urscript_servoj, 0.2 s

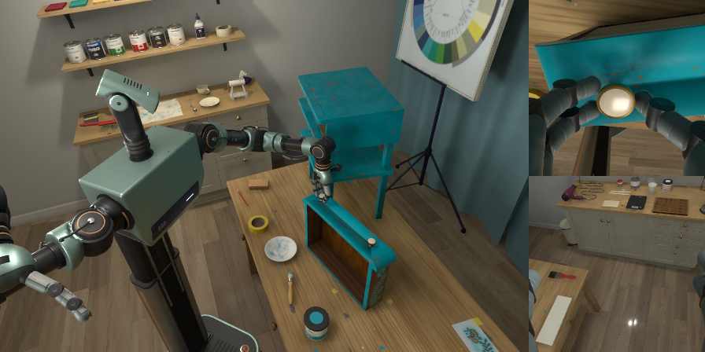R joints 63 101 120 -98 101 -46, 365 -517 861, 77 -39 -50, -47 -88 -4, 126, tips 0 -75 146, 12 74 147, -12 74 147. L joints 7 58 104 60 -104 151, 430 468 338, 0 0 -100, 75 -66 0, 27, tips 0 23 146, 12 -21 147, -12 -21 147. Torso joints 928. Camera 809 -561 1324, -41 67 -62, 88 47 -9
servoj([1.1073, 1.7570, 2.0864, -1.7103, 1.7632, -0.8079]) # right
rq_move(0) # right
set_thumb([0.000, -0.075, 0.146]) # right
set_index([0.012, 0.074, 0.147]) # right
set_middle([-0.012, 0.074, 0.147]) # right
servoj([0.1191, 1.0087, 1.8153, 1.0522, -1.8172, 2.6331]) # left
rq_move(201) # left
set_thumb([0.000, 0.023, 0.146]) # left
set_index([0.012, -0.021, 0.147]) # left
set_middle([-0.012, -0.021, 0.147]) # left
set_torso([0.928])

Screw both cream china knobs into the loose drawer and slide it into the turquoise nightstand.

servoj([1.1086, 1.7574, 2.0869, -1.7095, 1.7638, -0.8078]) # right
servoj([0.1161, 1.0150, 1.8138, 1.0631, -1.8098, 2.1713]) # left
rq_move(234) # left
set_thumb([0.000, 0.017, 0.144]) # left
set_index([0.012, -0.019, 0.146]) # left
set_middle([-0.012, -0.018, 0.146]) # left
